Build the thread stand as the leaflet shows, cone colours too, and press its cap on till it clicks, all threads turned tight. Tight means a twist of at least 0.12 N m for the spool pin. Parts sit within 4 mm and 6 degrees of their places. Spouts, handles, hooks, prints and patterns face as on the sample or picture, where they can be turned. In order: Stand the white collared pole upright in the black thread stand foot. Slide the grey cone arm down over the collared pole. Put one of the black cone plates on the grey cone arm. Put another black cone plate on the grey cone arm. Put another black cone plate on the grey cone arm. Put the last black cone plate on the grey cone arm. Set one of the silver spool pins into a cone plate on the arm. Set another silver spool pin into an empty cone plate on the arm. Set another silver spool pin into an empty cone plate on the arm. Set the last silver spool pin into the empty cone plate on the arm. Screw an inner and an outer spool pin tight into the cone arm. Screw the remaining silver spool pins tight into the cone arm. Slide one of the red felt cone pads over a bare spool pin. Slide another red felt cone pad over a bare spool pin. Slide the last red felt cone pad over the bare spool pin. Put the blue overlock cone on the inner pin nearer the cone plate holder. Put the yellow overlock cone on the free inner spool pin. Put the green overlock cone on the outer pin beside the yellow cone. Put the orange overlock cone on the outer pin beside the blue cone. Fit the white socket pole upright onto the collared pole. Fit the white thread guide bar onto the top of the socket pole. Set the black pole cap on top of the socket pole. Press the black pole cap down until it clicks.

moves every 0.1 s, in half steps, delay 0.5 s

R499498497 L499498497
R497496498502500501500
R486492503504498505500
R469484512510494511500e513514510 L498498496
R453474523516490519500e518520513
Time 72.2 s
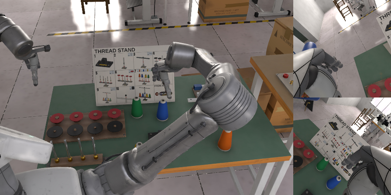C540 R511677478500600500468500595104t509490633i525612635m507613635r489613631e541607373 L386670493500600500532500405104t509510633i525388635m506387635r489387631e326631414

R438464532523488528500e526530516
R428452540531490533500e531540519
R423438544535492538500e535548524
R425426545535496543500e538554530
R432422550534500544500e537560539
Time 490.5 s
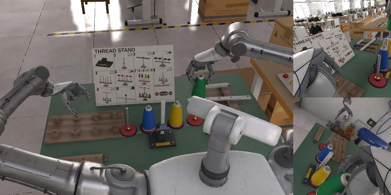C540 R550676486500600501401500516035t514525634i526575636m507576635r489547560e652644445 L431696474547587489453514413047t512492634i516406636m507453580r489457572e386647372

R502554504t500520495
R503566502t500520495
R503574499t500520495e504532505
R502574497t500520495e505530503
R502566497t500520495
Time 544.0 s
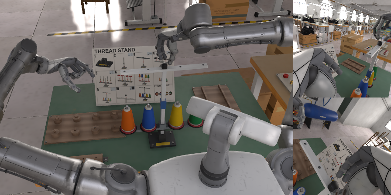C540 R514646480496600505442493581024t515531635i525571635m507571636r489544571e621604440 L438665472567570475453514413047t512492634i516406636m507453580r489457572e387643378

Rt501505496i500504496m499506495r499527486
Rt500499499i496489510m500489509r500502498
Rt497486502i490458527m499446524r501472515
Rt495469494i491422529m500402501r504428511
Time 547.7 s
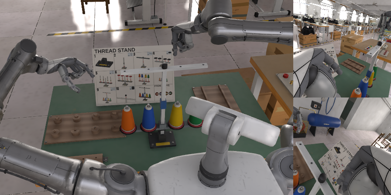C540 R531642484478597494436491576000t522548587i518556636m506547580r489543572e641613436 L438665472567570475453514413047t512492634i516406636m507453580r489457572e387643378

R617546509480496525500e553552460
R610552505484498518500
R593550501488500512500
R577544498490500508500
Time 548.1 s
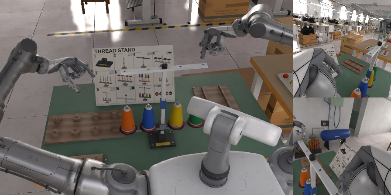C540 R556649488454585473433486573000t522548587i518552635m506547580r489543572e663631428 L438665472567570475453514413047t512492634i516406636m507453580r489457572e387644377

R559536496492500505500
R542526497494500501500
R523514498
R508504498
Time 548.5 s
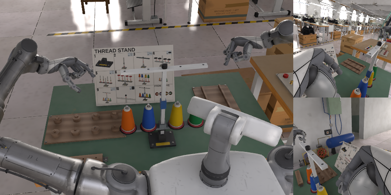C540 R579659489442573464434484574000t522548587i518552635m506547580r489543572e673640418 L439665472567570475453514413047t512492634i516406636m507453580r489457572e387644377

R501500498500500500500
hold
hold
L501498498
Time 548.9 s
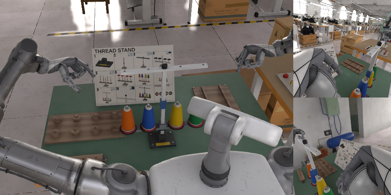C540 R588665489440570461435486574000t522548587i518552635m506547580r489543572e676643414 L439665472567570475453514413047t512492634i516406636m507453580r489457572e387644378

hold
hold
R499498497
hold
R499498497
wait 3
Rt499501508i499509502m500500504
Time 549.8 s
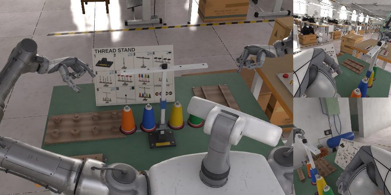C540 R588665489441570461435486574000t522548587i518552635m506547580r489543572e676643414 L439665472567570475453514413047t512492634i516406636m507453580r489457572e387644378

Rt496492531i500528505m499503523
Rt490467546i502546503m499526545
Rt488448536i506542499m499550546
Rt491454516i504528497m501559529
Rt495472500i505517496m501537508
Rm502519501
Rm501507500
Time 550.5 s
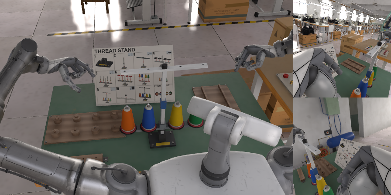C540 R588665489441570461435486574010t518539619i518580639m505552607r489543572e676643414 L439665472567570475453514413047t512492634i516406636m507453580r489457572e387644378

hold
Rt500499500
hold
hold
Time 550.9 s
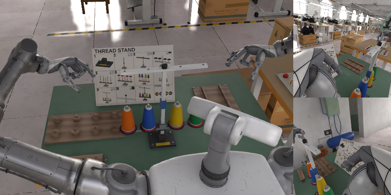C540 R588665489440570461435486574101t509491633i524607636m506609635r489543572e676643414 L439665472567570475453514413047t512492634i516406636m507453580r489457572e387644378

hold
hold
hold
hold
